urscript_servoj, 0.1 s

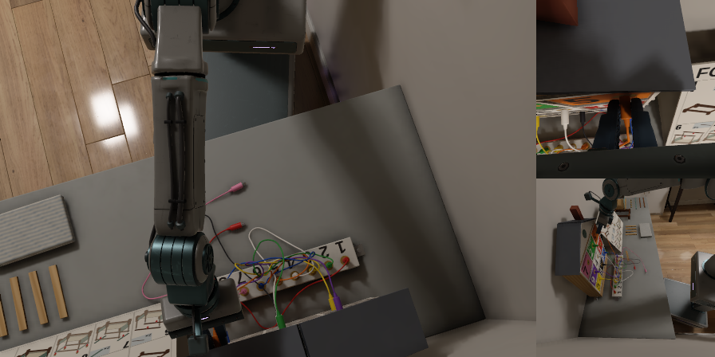R joints -8 37 -7 67 16 46 -22, 775 81 300, 50 16 -85, 30 -95 0, 11. Torso joints 489. Camera 726 167 1309, -21 -1 -98, -3 100 -1
servoj([-0.1422, 0.6496, -0.1180, 1.1771, 0.2769, 0.7952, -0.3775])
rq_move(229)
set_torso([0.489])

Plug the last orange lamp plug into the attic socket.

servoj([-0.1429, 0.6713, -0.1147, 1.1492, 0.2819, 0.7762, -0.3749])
rq_move(254)
